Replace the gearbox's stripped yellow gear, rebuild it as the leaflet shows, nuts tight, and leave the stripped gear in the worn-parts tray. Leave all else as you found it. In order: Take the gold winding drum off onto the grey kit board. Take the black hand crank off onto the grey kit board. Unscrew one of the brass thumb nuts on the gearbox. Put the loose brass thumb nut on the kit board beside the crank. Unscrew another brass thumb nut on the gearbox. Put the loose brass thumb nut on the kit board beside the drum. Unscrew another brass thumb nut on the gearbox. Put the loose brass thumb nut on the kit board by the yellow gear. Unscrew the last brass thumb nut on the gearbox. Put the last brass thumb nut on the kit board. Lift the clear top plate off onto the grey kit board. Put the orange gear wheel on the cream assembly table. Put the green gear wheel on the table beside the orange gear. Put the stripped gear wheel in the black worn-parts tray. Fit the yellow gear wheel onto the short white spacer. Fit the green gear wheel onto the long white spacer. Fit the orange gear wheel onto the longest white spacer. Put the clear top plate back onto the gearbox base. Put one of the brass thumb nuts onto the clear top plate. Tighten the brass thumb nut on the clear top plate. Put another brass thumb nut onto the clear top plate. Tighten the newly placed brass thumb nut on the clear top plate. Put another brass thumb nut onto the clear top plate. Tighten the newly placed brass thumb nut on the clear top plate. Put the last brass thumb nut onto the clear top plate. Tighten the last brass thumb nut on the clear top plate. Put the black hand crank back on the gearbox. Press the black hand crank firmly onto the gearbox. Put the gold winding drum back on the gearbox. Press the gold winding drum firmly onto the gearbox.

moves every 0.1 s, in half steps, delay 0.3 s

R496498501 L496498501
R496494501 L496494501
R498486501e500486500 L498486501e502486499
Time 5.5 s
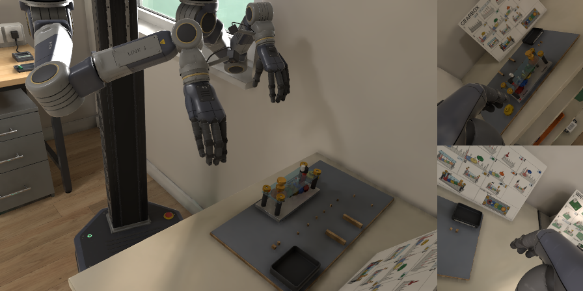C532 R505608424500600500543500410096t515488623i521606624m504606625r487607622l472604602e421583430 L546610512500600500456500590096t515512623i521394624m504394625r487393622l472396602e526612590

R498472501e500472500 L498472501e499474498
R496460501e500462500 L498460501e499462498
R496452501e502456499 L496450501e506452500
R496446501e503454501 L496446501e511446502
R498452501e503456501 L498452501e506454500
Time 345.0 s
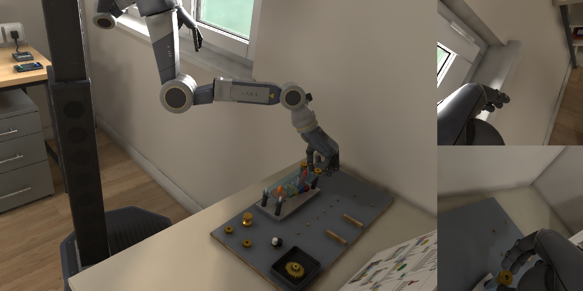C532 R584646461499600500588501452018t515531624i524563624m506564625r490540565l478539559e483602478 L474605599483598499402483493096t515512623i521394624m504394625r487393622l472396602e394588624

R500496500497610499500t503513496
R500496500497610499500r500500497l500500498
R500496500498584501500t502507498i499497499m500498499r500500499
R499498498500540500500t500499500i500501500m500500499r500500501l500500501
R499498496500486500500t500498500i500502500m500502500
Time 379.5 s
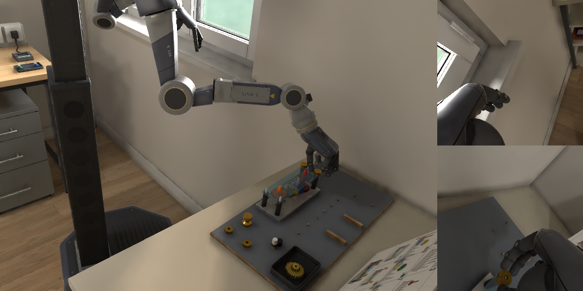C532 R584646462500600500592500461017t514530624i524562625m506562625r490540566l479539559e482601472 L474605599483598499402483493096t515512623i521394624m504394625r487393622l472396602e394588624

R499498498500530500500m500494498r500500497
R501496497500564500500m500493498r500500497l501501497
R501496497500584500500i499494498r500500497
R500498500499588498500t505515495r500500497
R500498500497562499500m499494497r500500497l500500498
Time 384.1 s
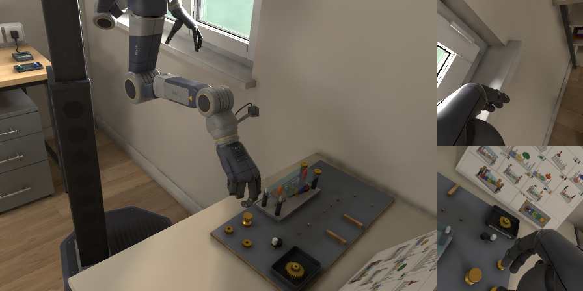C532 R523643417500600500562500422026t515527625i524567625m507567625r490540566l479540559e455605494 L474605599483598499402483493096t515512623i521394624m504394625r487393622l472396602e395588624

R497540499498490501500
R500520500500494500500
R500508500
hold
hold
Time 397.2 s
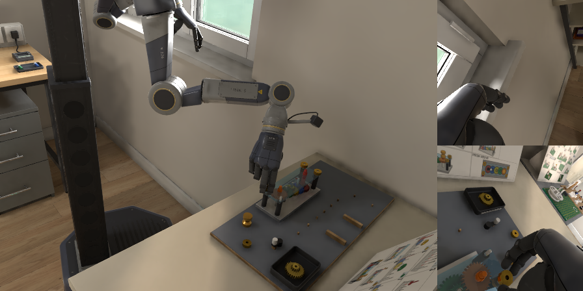C532 R545646439500600500493500400020t514529624i524565625m506564625r490541559l478541554e470605479 L474605599483598499402483493096t515512623i521394624m504394625r487393622l472396602e394588624

R498504501499414498500
R497502499499448498500
R499500496499482498500t500499500r500500501l500499501
hold
hold
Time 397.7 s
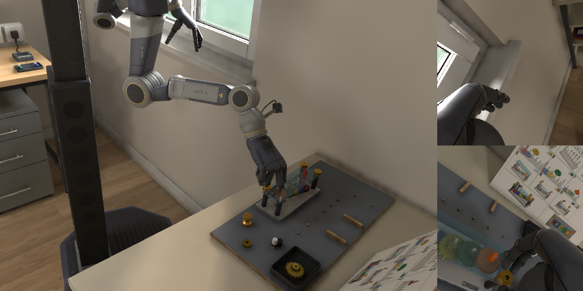C532 R545646439499600500567500426020t514529624i524564625m506565625r490541559l478541554e456605489 L474605599483598499402483493096t515512623i521394624m504394625r487393622l472396602e395588624

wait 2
R498500501t501500500i500502500m500501500r500500506l501499505
Rt502505499i499500500m500499500r500500505l501499504
R498500501500502500500t501503501i500499501m500498501r500500504l501500504
R498500501500508500500t501502500i500500501m500500501
R499498498500538500500t501507498i500498499m500498499r500500499l500501499
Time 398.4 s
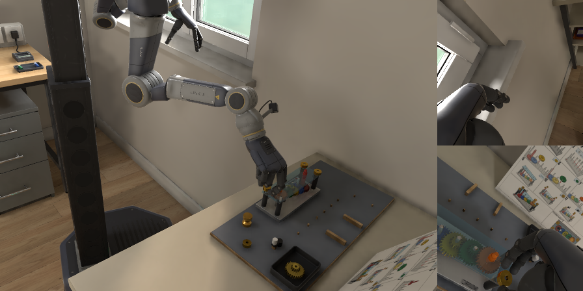C532 R545646439500600500568500427021t514529624i524565625m506565625r490540565l479539558e456605489 L474605599483598499402483493096t515512623i521394624m504394625r487393622l472396602e395588624

R499496496500570500500t502512496i499496498m500496498r500500497l500500497
R501496496500588500500i499496498
R501496497500600500500t502512497i499495499m500496499r500500497l501500498
R501496497497608499500r500500497l501501498e588488442
R499496498498610501500l501501498
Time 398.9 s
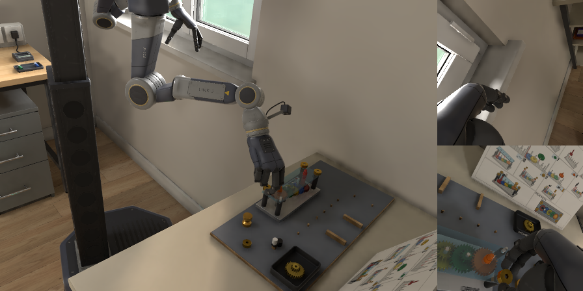C532 R545646439500600501528501404015t514532623i523563624m506562624r490540563l479539557e461605484 L474605599483598498402483493096t515512623i521394624m504394625r487393622l472396602e395588624

R499498496500584500500t502505498i500497499m500498499r500500499l500500499
R499500498500540500500t501500500i500501500m500501500r500500502l500499501
R497498497501486502500t501498500i500502500m500502500r500500502
R497496499501432502500t501499500
R497496499502400499500
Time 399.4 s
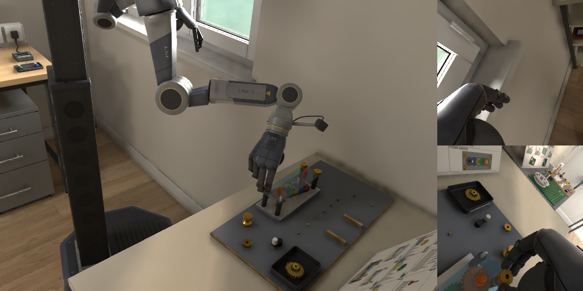C532 R545646439500600499452500412016t513532624i523563624m506562624r490540561l479540555e480602474 L475605599483598499402483493096t515512623i521394624m504394625r487393622l472396602e394588624

R497496499502392499500i500499500
R497496497499396498500
R499500496499406498500t500501500
R501500496499418498500t501499501i501499501m500498501r500500504l500500504
R499502498499450498500t501502500i500501500m500500501
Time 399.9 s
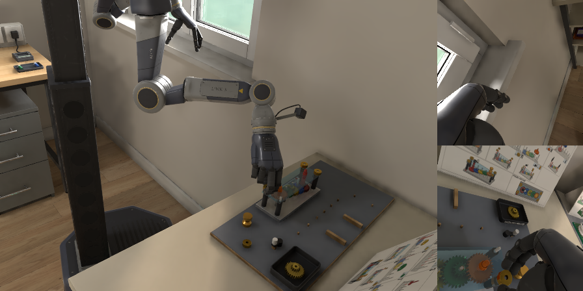C532 R545645439499600501534501406019t514530624i523564625m506564624r491540562l479539556e461606484 L474605599483598499402483492096t515512623i521394624m504394625r487393622l472396602e394588624

R498502501499482498500t501508498i500499499m500498499r499500501l500500501
R498502501499498498500t501514496i499496498m500496498r500500497l500500497
R497500499499506498500t501513496l501500497
R499498498500534500500i499495499m500496498r500500497l501501497
R501496496500568500500m500495498r500500497l501501498
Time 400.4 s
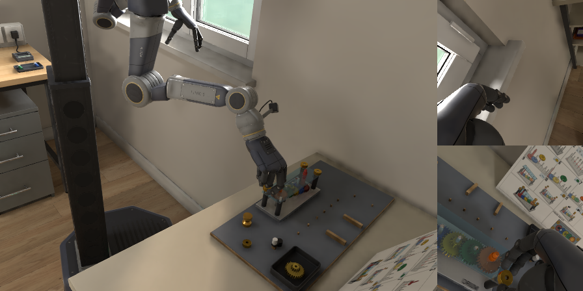C532 R545646439500600500568500426016t515531624i523563624m506562624r490540564l479539558e456605489 L474605599483598499402483493096t515512623i521394624m504394625r487393622l472396602e395588624

R500496494500588500500l500500498
R499496496500600500500t502511497r500500497l500500498
R499496498500606500500t502512497l500500498
R499498498498610501500e598480447
R497498499498590501500t501507498i500498499m500498499
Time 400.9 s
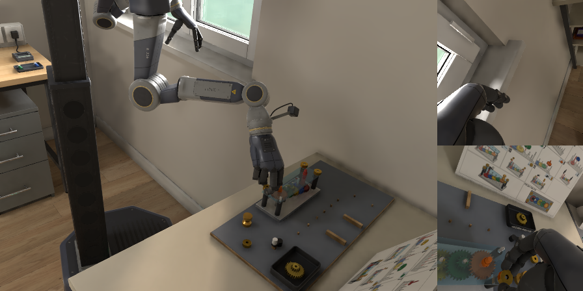C532 R545646439500600501511501401015t514532624i523562624m507562624r490540560l479540554e465605481 L474605599483598498402483493096t515512623i521394624m504394625r487393622l472396602e395588624

R497498499501544502500t500501500i500499500m500499500r500500501l500500501
R497498499503490501500t500499500i500502500m500501500
R496498499502438499500t501498500m500501500
R496498499500404500500
R497494497500392500500
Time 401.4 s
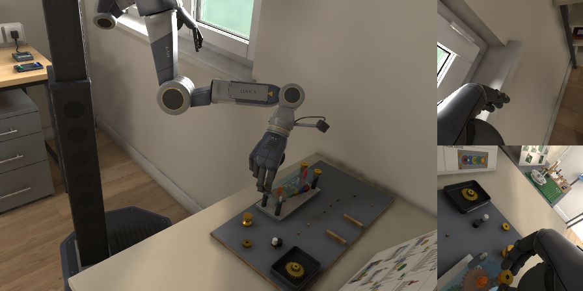C532 R545646439500600500458500409017t513531624i523562625m507563624r491540559l479540554e479602474 L475605599483598499402483493096t515512623i521394624m504394625r487393622l472396602e394588624

R499496496500394500500i500499500
R500502500499404498500
R499504503499414498500t500501499
R498502501499446498500
hold
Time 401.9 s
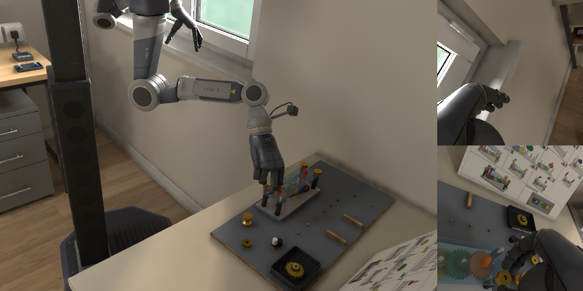C532 R545646439499600501548501413019t515529624i523563624m507563624r491540560l479540554e458606486 L474605599483598499402483493096t515512623i521394624m504394625r487393622l472396602e395588624

R497500499499498498500t500501500
hold
hold
R499500498t500497501i501503501m500498501r500500506l500499506
Rt501502500i500501500m500499500l500499505
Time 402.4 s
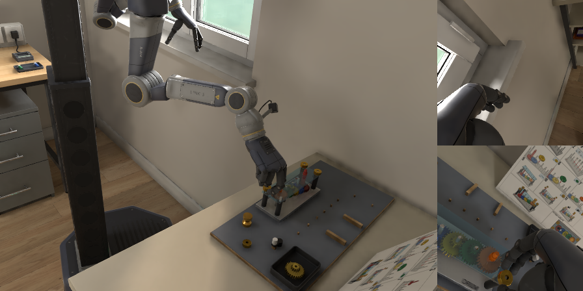C532 R545646439500600500568500427019t515530623i523563624m507564624r491540560l479540554e456605490 L474605599483598499402483493096t515512623i521394624m504394625r487393622l472396602e395588624

Rt501508498i500498499m500497499r499501502l500500502
R500500500500508500500t501514496i499493498m499495497r500500497l501501497
R499498498500538500500t501511497i500495499m499496498r500500497l501501497
R501496496500570500500r500500497l501501498
R501496496500588500500t502511497i499496499m500496499r500500497l500500498
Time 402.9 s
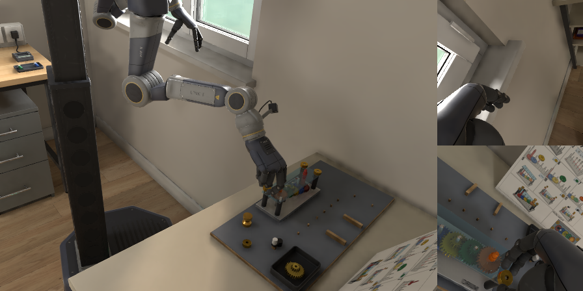C532 R545646439500600500566500425016t515531623i523562624m506562624r490540563l479539557e456605489 L474605599483598499402483493096t515512623i521394624m504394625r487393622l472396602e395588624

R499496498500600500500l500500498
R499496498500608500500t503512497r500501497l500500498e589488440
R499496498498610501500i499496499m500496499l500501498
R499496498498584501500t501506499i500498500m500498500r500500499l500500499
R499498498500540500500t500500499i501500500m500501500r500499501l500500501
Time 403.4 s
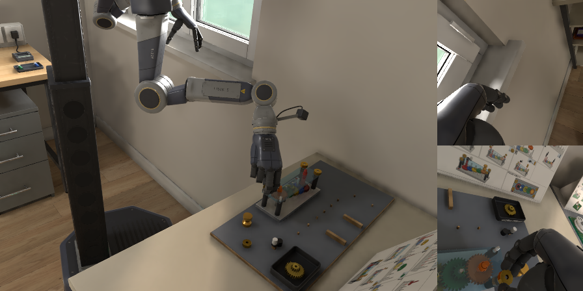C532 R545646439501600501488501401014t514532623i523562624m506561624r490540559l479540554e470604478 L474605599483598498402483493096t515512623i521394624m504394625r487393622l472396602e395588624

R497500499502486499500t500498500i500502500m500501500
R497498499503432501500
R497496499501400502500r500500501
R497496499500392500500i500499500
R497496499499398498500
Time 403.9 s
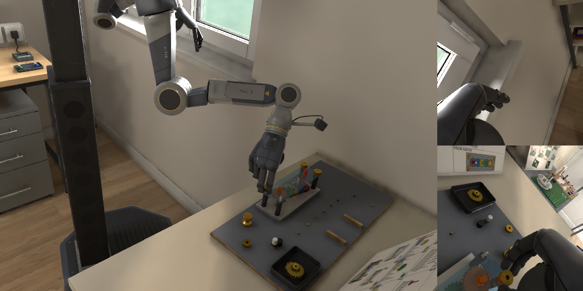C532 R545646439500600501475501403018t514529624i523563624m506563625r491540559l478540554e474604476 L474605599483598499402483493096t515512623i521394624m504394625r487393622l472396602e394588624

R497498497499408498500
R499500498499418498500t501499501i500500501m500499501r499500506l500499506
R499502498499448498500t501503500i500501500m500499500
R498504501t501509498i500498499m500497499r500501503l501499502
Rt502514496i499495498m500495497r500500497l501501497
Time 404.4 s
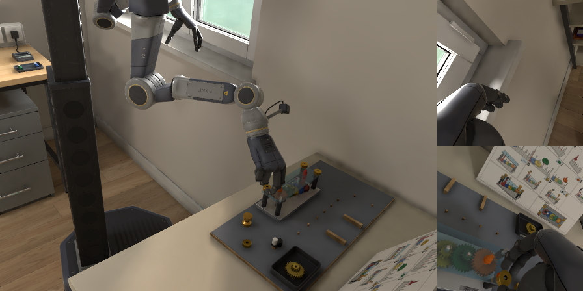C532 R545646439499600500562501421019t514529624i524563625m506562625r490540561l478540555e457606488 L474605599483598499402483493096t515512623i521394624m504394625r487393622l472396602e395588624

R498500501499506498500m500496498r500500497l501501497
R499500498500534500500t501512497i499495499m500495498r500500497l501500498
R501498496500568500500r500500497l500500498
R501496496500588500500
R499496496500600500500t502512497r500501497l500500498
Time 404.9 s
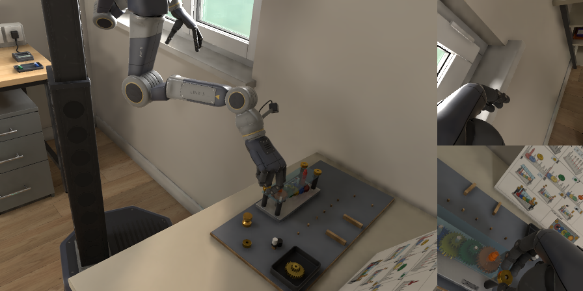C532 R545646439500600500559500420015t515532623i523562624m506561624r490540562l479540556e457605488 L474605599483598498402483493096t515512623i521394624m504394625r487393622l472396602e395588624

R499498498500608500500r500501497l500501498e586488439
R497498499500610500500
R497498499498588501500t502507498i500497499m500496499r500500499l500500499
R499500498501544502500t500501500i500499500m500499500r500499501l500499501
R497500499503492501500t500499500i500502500m500501500
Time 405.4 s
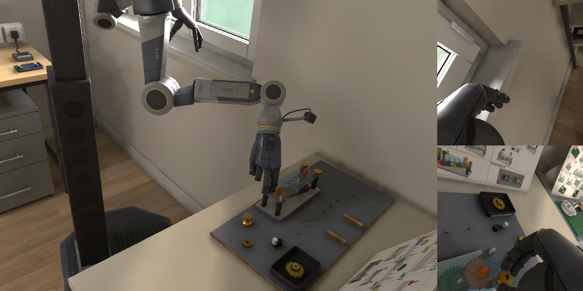C532 R545646439501600500470500405014t514532624i523561624m506561624r490541558l478541553e475603475 L474605599483598498402483493096t515512623i521394624m504394625r487393622l472396602e395588624

R496500501502438499500t501498500i500503500m500502500
R497498499500402500500r500500501
R499494496500392500500
R499494496500396500500i500499500
R497502499499404498500i500499500
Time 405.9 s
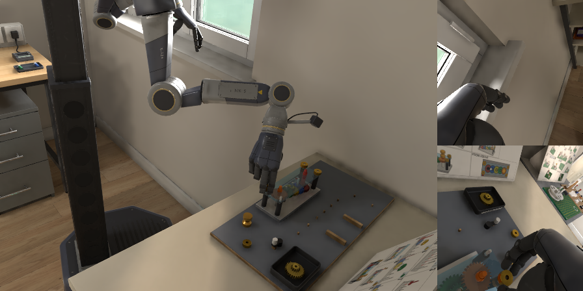C532 R545646439500600501493501400019t514529624i524564624m506563625r490540559l478540553e469605478 L474605599483598499402483493096t515512623i521394624m504394625r487393622l472396602e395588624

R498506501499414498500
R498502501499448498500
R499500498499482498500t500499500i500501500m500501500r500500501l501500501
hold
Rm500501500r500500502l500500502
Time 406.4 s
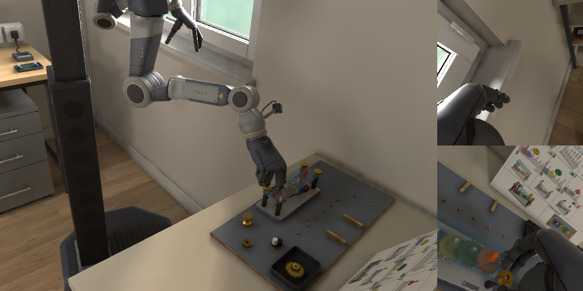C532 R545646439500600500567500426019t514529624i524563624m506563625r490540559l478540554e456605489 L474605599483598499402483493096t515512623i521394624m504394625r487393622l472396602e395588624

Rm500501500r500500501l500500501
hold
Rt501504501i500498501m500497501r500500505l500499504
hold
R496498499500502500500t501501500i500501500m501500500
Rt501505498i500500499m500499498r500501500
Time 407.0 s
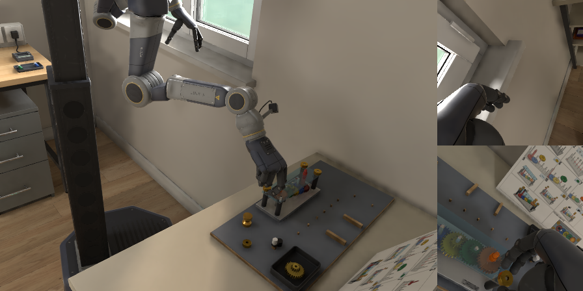C532 R545646439500600500568500427021t514528624i524564625m506564625r490540562l478539556e456605489 L474605599483598498402483493096t515512623i521394624m504394625r487393622l472396602e395588624

R499500498500518500500t500502499i500499500m500499499r500501500
R499498498500552500500t500505499m500497500
R501496496500578500500t501510498i499496499m500496499r500500499l501501498
R501496497500594500500t502515496i499494498m500494498r500500497
R499496498498604501500m499494497l501501497e575492438
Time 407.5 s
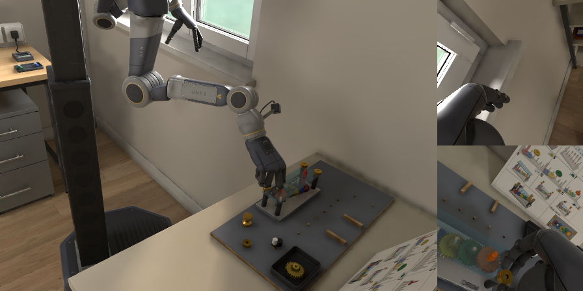C532 R545646439500600501553501415017t515531624i524563625m506562625r490540565l478539559e457606488 L474605599483598499402483493096t515512623i521394624m504394625r487393622l472396602e395588624

R499496498498608501500r500500497
R499498498500604500500t503511497m500495498l500500498
R499498498500566500500t501504499i500498500m500499500r499500500l500500501
R499500498501518502500t500499500i500501500m501502501r500500502
R499498498501462502500t501498500i500502500m500503500
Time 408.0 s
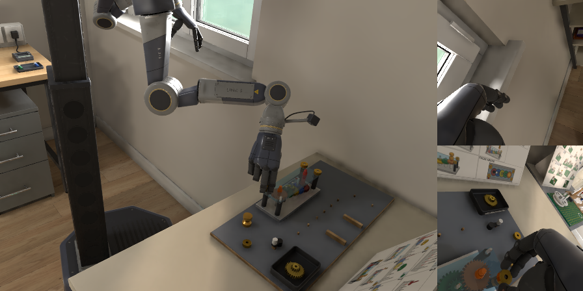C532 R545646439501600500461500408014t513532624i524562625m506560624r491540562l479540556e477603474 L474605599483598498402483493096t515512623i521394624m504394625r487393622l472396602e395588624

R497498499502416499500t501498500i500504500m500504500
R497496499502396499500i500502500
R497496497500392500500
R499498498499400498500
R499500498499410498500
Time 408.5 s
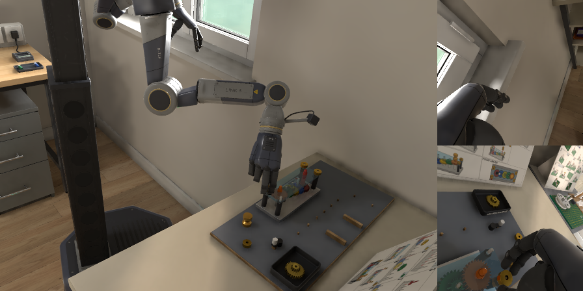C532 R545646439500600501503501400021t514529624i524565625m506564625r491540564l479540557e467605479 L474605599483598499402483493096t515512623i521394624m504394625r487393622l472396602e395588624

R499500498499428498500t501501500i500499500r499500502l500499502
R497502499499464498500t502505499m500499500
R498504501t502510498i499497499m500497499r500500499l500500499
R498502501t502515496i499495498m500495498r500500497
R497500499500514500500m500495498l501501497
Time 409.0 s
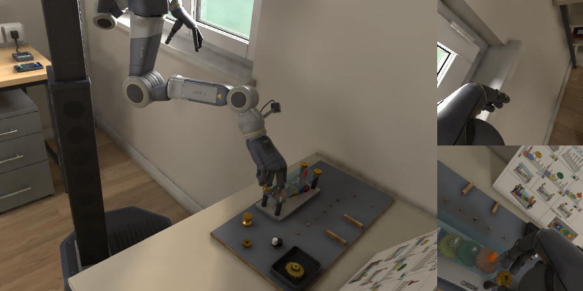C532 R545646438500600500567500426020t514529624i524565625m506565625r490540565l479539559e456605489 L474605599483598499402483493096t515512623i521394624m504394625r487393622l472396602e395588624

R499498496500548500500i500495499r500500497l501501498
R501496496500578500500i499495499r500500497l501501498
R501496496499594498500l500500498
R501496496499604498500i499495499m500496499r500500497l500500498e574492435
R499496496498610501500l500500498
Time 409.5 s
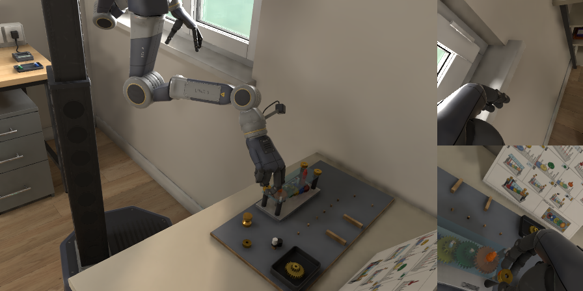C532 R545646439500600501540501409015t515533624i524563625m506562624r490540561l479540555e459606486 L474605599483598498402483493096t515512623i521394624m504394625r487393622l472396602e395588624

R499498496499608503500t502510497
R499498498501572502500t501505499i500499500m500499500r500501500l501500500
R497500497500526500500t500500499i500501500m500501500r500500501l500500501
R497500497500468500500t500498500i500503500m500502500
R496498499500420500500
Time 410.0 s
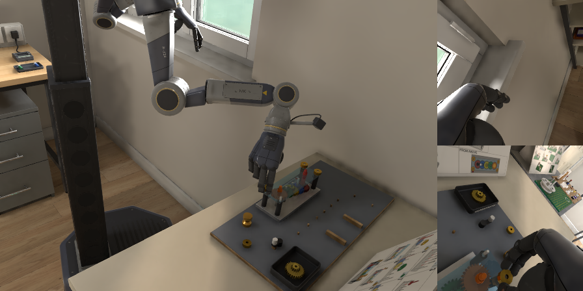C532 R545646439500600500454500411015t514533624i524562625m506562624r490540558l479540553e480602473 L475605599483598498402483493096t515512623i521394624m504394625r487393622l472396602e394588624

R496496499500400500500i500501500m500502500
R498494494500396500500t500501500i500499500m500500499
R499496496500402500500m500499500
R498502501499410498500t500502500m500499500
R498504501499422498500t500503499
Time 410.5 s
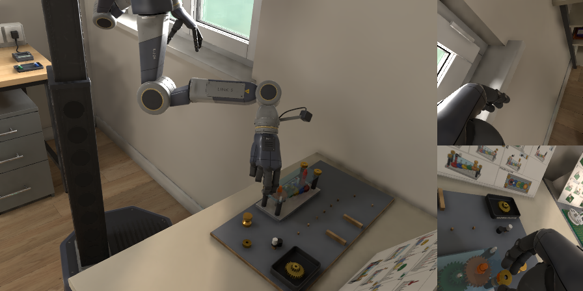C532 R545646438500600501520501402020t514529624i524565625m506565624r490540559l478540554e463605481 L474605599483598499402483493096t515512623i521394624m504394625r487393622l472396602e394588624

R499502498499456498500t500501500
R499500498499486498500
Rt500501500
hold
Rt501500500i500498500m500498501r500500507l501499506
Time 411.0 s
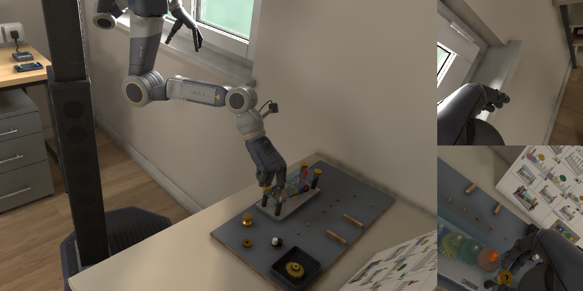C532 R545646439500600500568500427019t514530624i524564625m506564624r490540559l478540554e456605490 L474605599483598499402483493096t515512623i521394624m504394625r487393622l472396602e395588624

Rt501504499i499500500m500500501r500500506
R500500500500502500500t501509498i499498500m500498500r500501503l500499502
Rt502514496i499496499m500496498r500500497l500500497
R499500498500510500500t501511497i500496499m500497498l501500497
R499500496502542499500t502512496m500497498r500500497l501501498
R501496496500572500500i500496499r500500497l501501498
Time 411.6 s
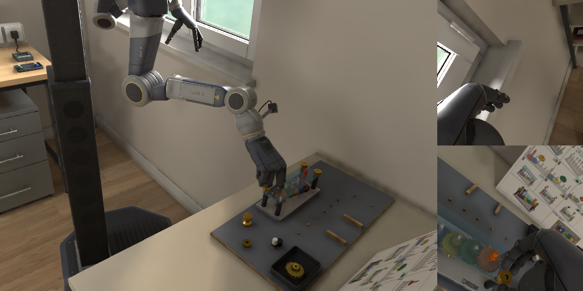C532 R545646439500600500568500426016t514532624i523563625m506563625r490541564l479539558e456605490 L474605599483598498402483493096t515512623i521394624m504394625r487393622l472396602e395588624

R501496496500590500500t502512497i499495499m499496499l500500498
R501496496500602500500r500500497l500500498
R499496496498608501500l500500498e590486433
R497498499498610501500
R497498499498582501500t501506498i500498499m500498499
